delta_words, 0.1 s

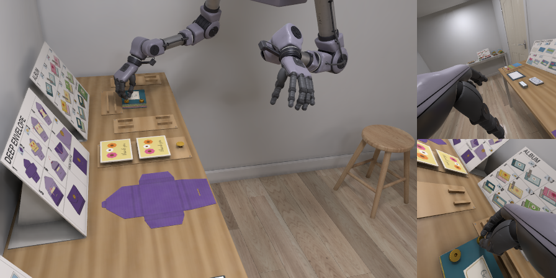R -333 694 1546, -2 100 0, -68 -1 -74, 5, tips 15 37 124, 21 57 125, 5 57 125, -11 40 66, -27 38 60. L 223 452 989, -24 87 -42, -32 34 88, 96, tips 15 12 123, 26 -105 124, 5 -106 125, -16 -106 122, -40 -102 103. Base. Camera 752, 1 50 86, 100 -3 0

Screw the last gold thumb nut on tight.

R left 1 up 1 away 1 tipnear 1 ccw 29 open 1t500500500i500500500m500500500r500500500l500500500 L right 0 tipaway 0 B500500500
